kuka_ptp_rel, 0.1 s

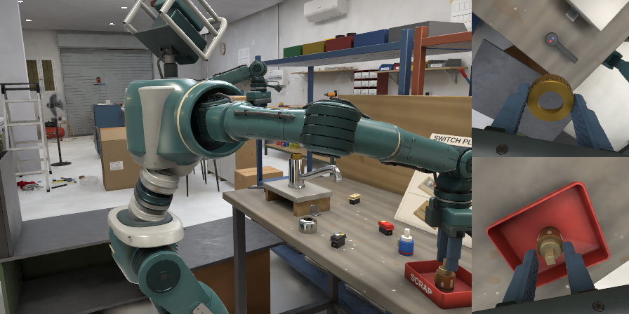R joints 101 84 -118 78 -86 75 -150, 387 -586 867, -1 0 -100, -58 -81 1, 30. L joints 102 48 -82 90 99 -107 -24, 487 258 1086, 0 0 -100, -93 -37 0, 49. Torso joints 379. Base. Camera -336 -986 1232, 49 85 -19, 87 -50 -3

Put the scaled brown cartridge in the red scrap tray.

R: PTP_REL {A1 0.20, A2 0.10, A3 0.18, A4 0.13, A5 -0.12, A6 0.37, A7 0.06}
L: GRIP(39.0)
